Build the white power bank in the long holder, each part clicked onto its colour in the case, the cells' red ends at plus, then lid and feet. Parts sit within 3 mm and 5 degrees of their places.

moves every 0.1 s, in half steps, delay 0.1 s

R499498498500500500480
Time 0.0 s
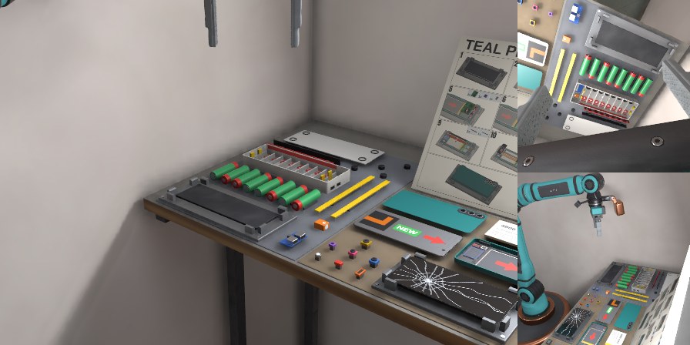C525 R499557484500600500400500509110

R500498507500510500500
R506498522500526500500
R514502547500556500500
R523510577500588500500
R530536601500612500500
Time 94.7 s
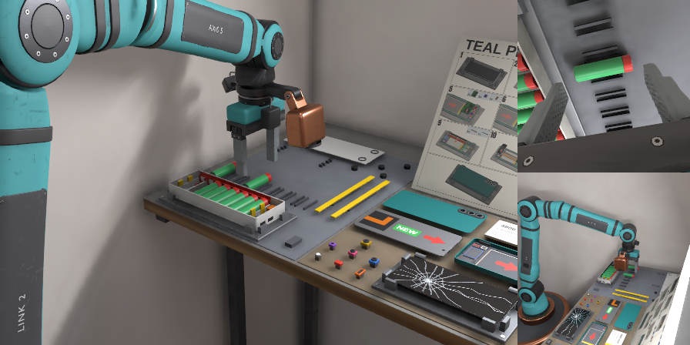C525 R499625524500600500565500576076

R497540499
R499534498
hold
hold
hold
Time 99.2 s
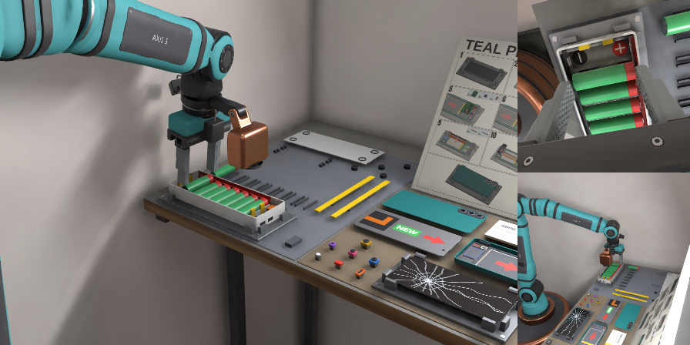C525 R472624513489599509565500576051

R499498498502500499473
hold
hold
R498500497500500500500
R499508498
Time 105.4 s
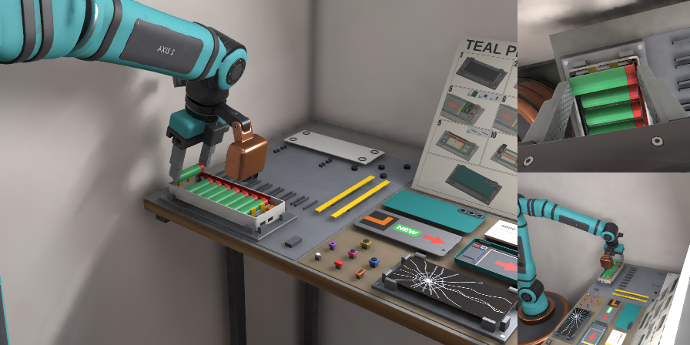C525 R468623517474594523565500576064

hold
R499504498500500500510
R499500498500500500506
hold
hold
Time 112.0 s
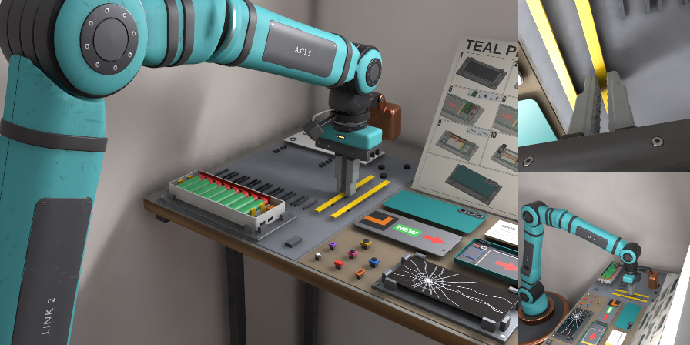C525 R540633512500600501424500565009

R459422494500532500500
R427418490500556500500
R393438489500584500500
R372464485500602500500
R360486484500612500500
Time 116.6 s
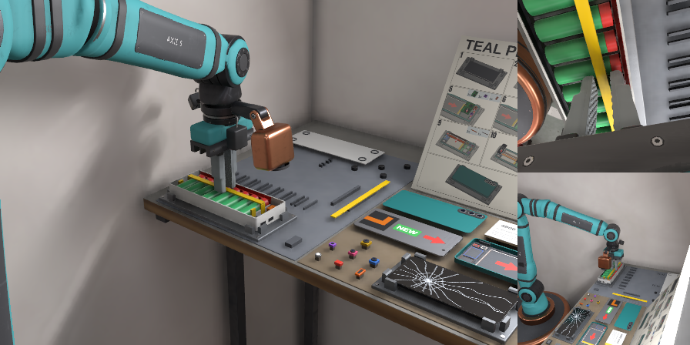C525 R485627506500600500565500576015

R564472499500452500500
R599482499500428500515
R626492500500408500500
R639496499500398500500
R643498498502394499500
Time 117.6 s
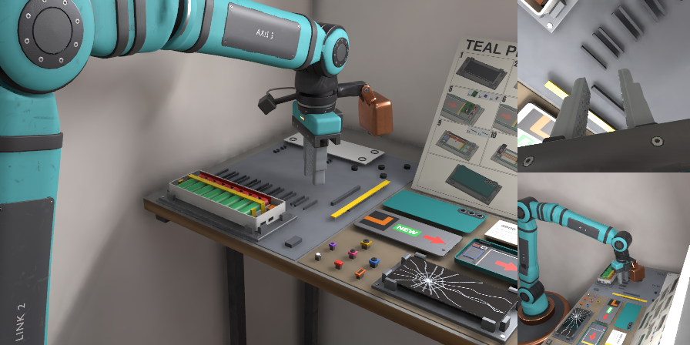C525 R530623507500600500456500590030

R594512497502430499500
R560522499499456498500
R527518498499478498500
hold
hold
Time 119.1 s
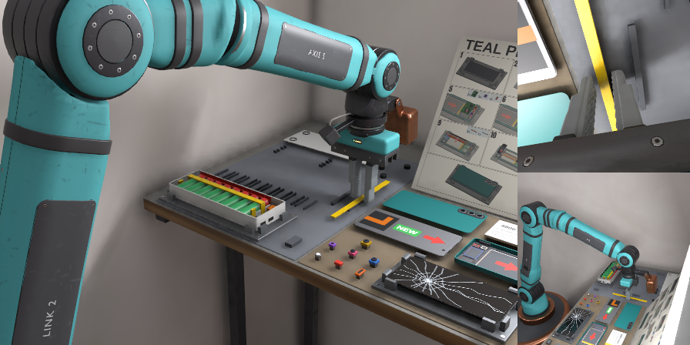C525 R546633507500600500425500566018

R499496498500500500482
hold
hold
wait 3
R495472499500502500500
R486446497500508500500
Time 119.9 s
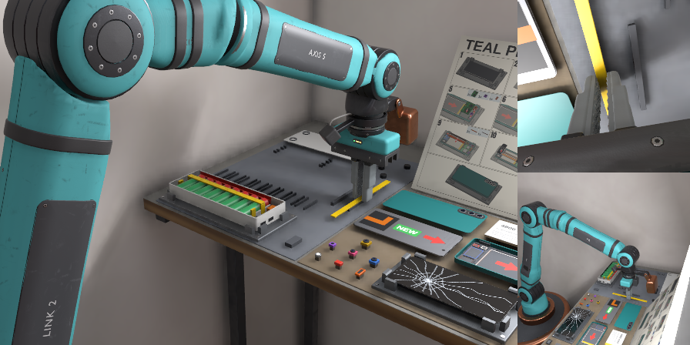C525 R546633507500600500425500566009

R460420496500526500500
R429416494500546500500
R395434493500568500500
R373462490500584500500
R362486487500592500500
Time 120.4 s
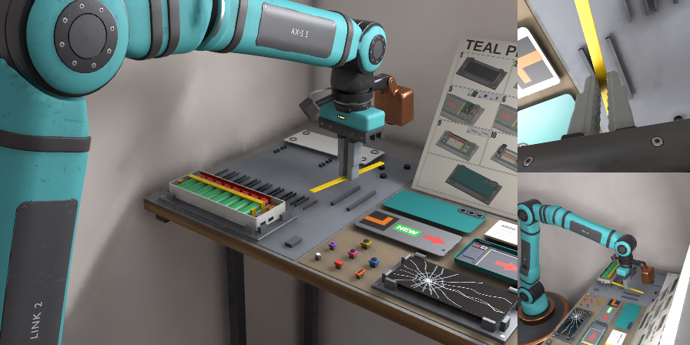C525 R535620506500600500445500583009

R357496487500596500500
R357498487501598502500
R356498488501598502500
R356496488501598502500
R357498487498596501500
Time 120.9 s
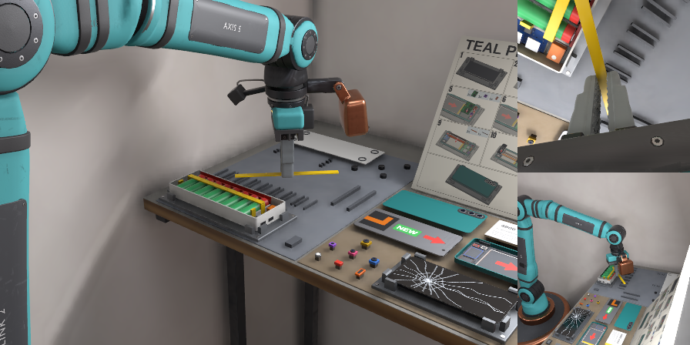C525 R507620504501600501509499600009

R366502489498592501500
R380510490499582503500
R412520492501560502500
R446530495501538502500
R475526497
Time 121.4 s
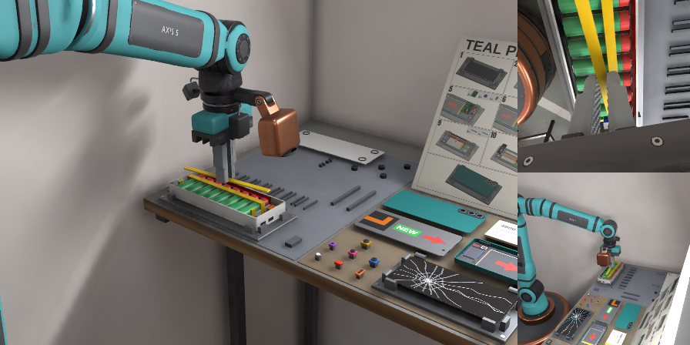C525 R484621502500600500559500580009

R490516499
hold
hold
hold
R499504498
R500512500
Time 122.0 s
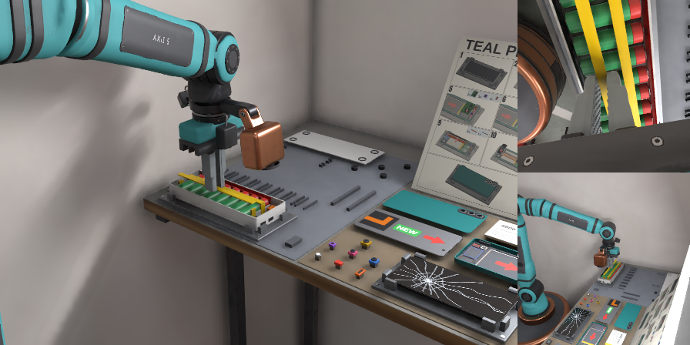C525 R481625502500600500565500576009

R500516500
R500514500
R499510498
R499506498
R499508498
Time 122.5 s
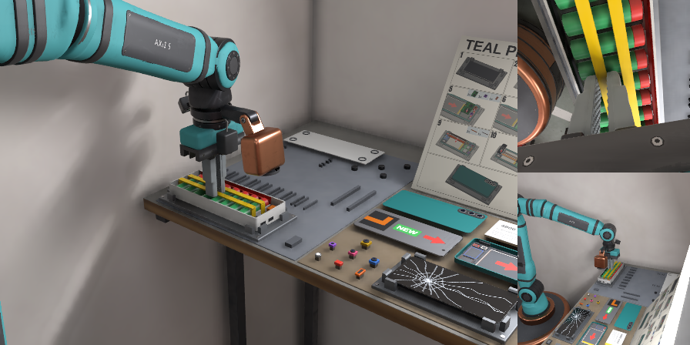C525 R481627502500600500565500576009

R499512498
R499512498
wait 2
R499504498
R499496498
hold
R499496498500500500510
R499496498500500500506
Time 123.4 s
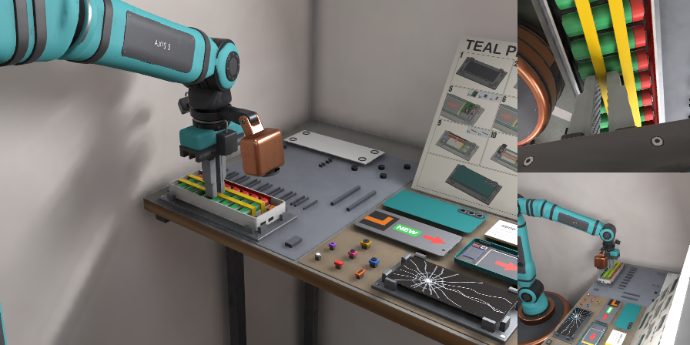C525 R481628502500600500565500576009

hold
hold
R502494499
R506482506
R514470515
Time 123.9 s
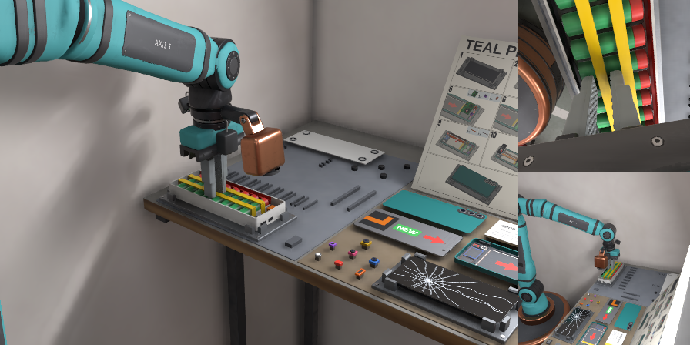C525 R481627502500600500565500576015

R534470538
R556480562500500500540
R574490584500500500540
R583498597500500500540
R588498601502500499540
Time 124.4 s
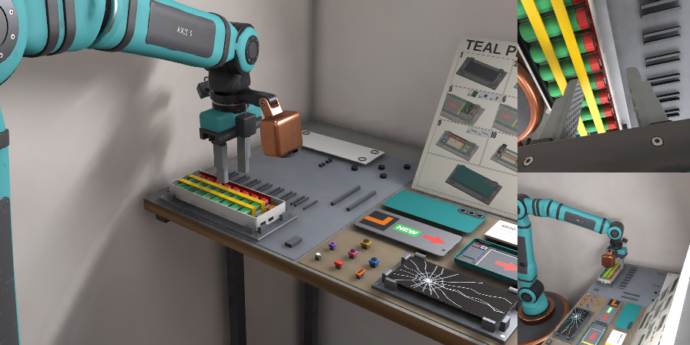C525 R490623513500600500565501576054

R591498602502500499527
R591498602
R589498603
R589498603
R589496603
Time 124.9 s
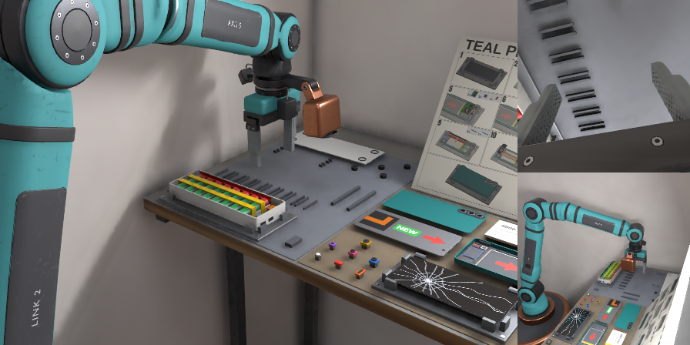C525 R508623534500600500565500576090

R588496601
R588496601
R588498601
R588498601
R582502595
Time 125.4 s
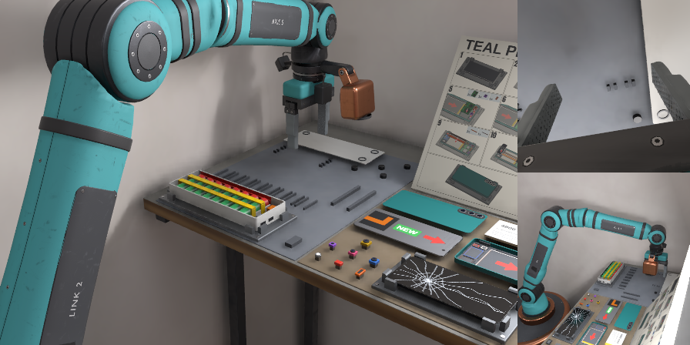C525 R527623554500600500565500576090

R575504586
R554514563
R533522539
R515520517
hold
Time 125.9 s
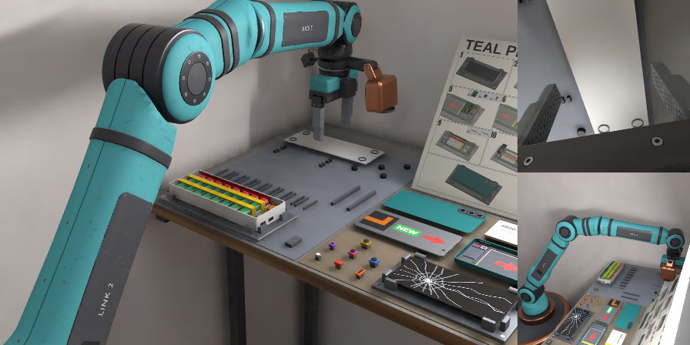C525 R539626569500600500565500576090

R500502500
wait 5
R496496498
hold
hold
R496514498
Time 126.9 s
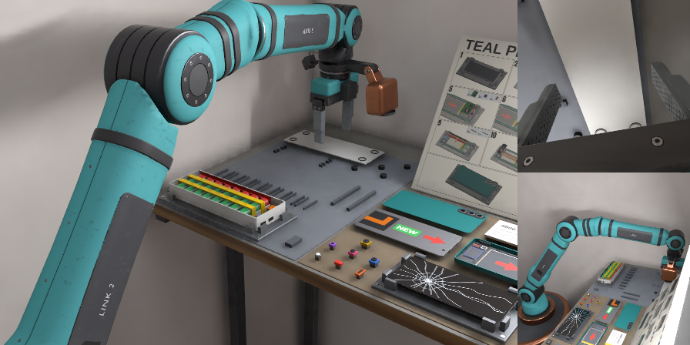C525 R540627569500600500565500576090

R496532498
R496540498
R497532499
R499516498
hold
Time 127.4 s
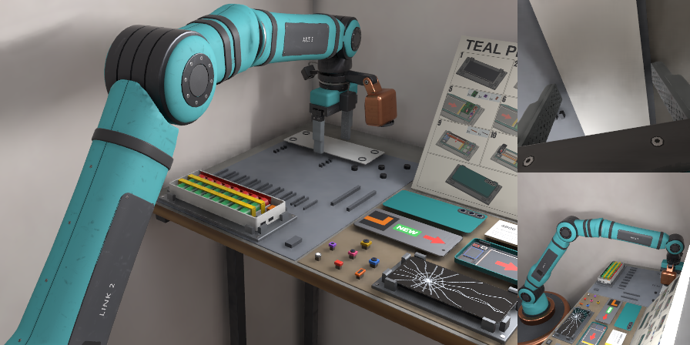C525 R539633569500600500565500576090

hold
R499496498500500500478
hold
hold
hold
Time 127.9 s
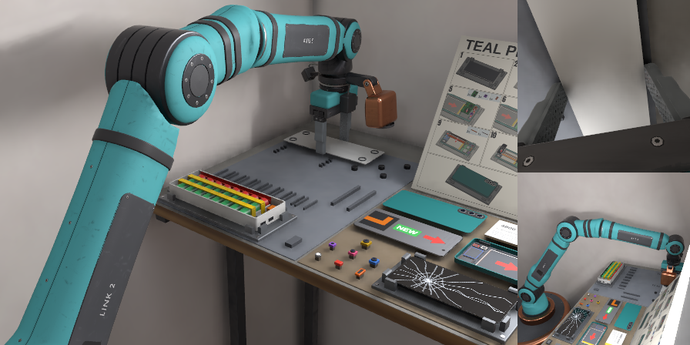C525 R539634569500600500565500576077

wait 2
R495472496
R489446490
R475416470
R457408447
R437426421
R422454404
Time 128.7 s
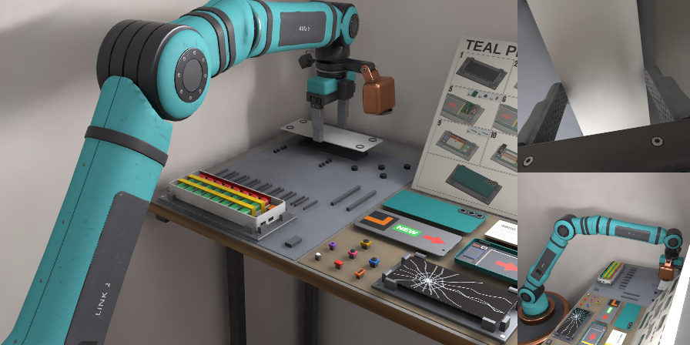C525 R536622564500600500565500576077

R414480395
R410494393
R409496391
R409496391
R411496390
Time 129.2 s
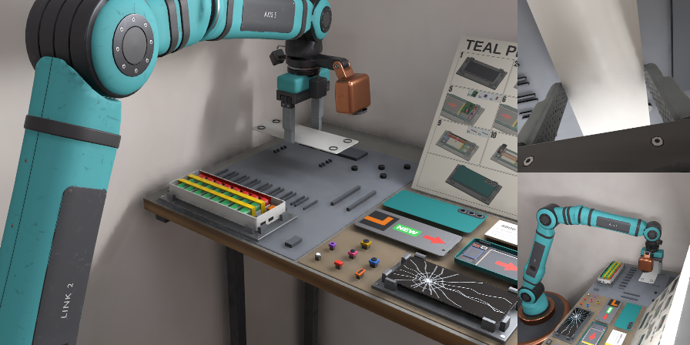C525 R520619546500600501565500576077

R411496390
R409498391
R409498391
R409498391
R412496392
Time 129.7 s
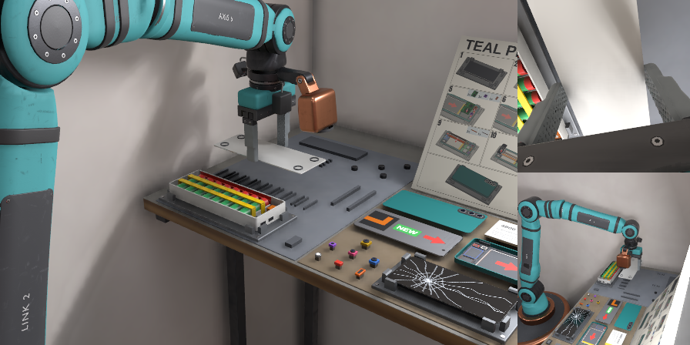C525 R502619524500600501565500576077

R416500399
R424506408
R446518432
R465526458
R483522480
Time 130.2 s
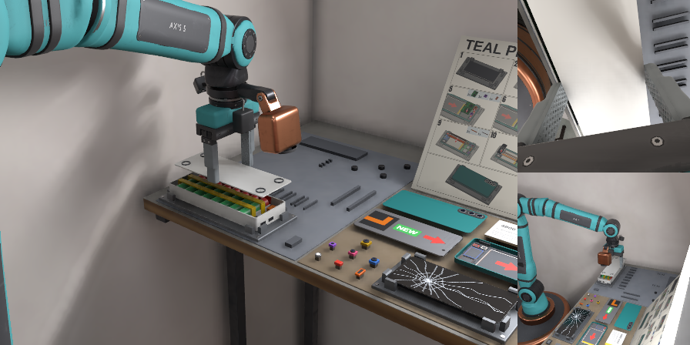C525 R486620504500600500565500576077

hold
hold
hold
hold
R499508498
R499516498
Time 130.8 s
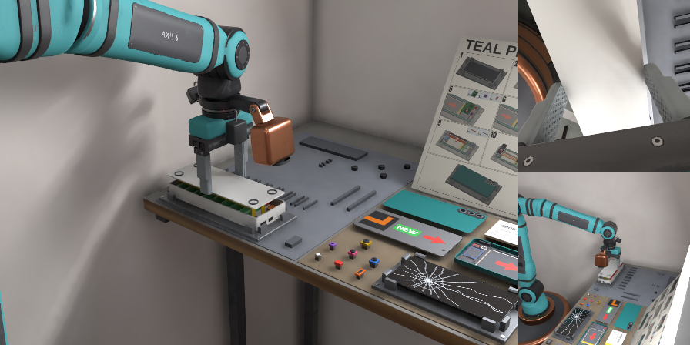C525 R485623502500600500565500576077

R499520498
R500516500
hold
R499502498500500500510
R499498498500500500509
